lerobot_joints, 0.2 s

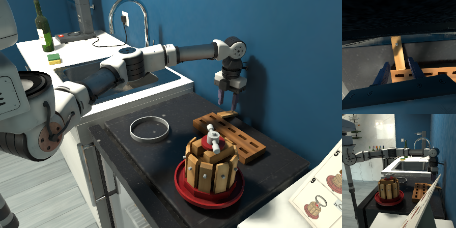R joints -27 93 89 57 89 91 148, 908 -15 65, 1 0 -100, 3 -100 0, 50. Torso joints 656. Base. Camera 175 -510 568, 56 63 -54, 75 -67 0
{"j1.pos": -27.3, "j2.pos": 92.7, "j3.pos": 89.1, "j4.pos": 57.1, "j5.pos": 88.7, "j6.pos": 91.5, "j7.pos": 148.4, "grip.pos": 45, "t1.pos": 656.1, "forward.pos": 0.0, "left.pos": 0.0, "turn_left.pos": 0.0}

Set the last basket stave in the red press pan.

{"j1.pos": -27.4, "j2.pos": 92.1, "j3.pos": 89.4, "j4.pos": 57.4, "j5.pos": 89.0, "j6.pos": 90.8, "j7.pos": 150.5, "grip.pos": 45, "t1.pos": 656.1, "forward.pos": 0.0, "left.pos": -0.1, "turn_left.pos": 0.0}
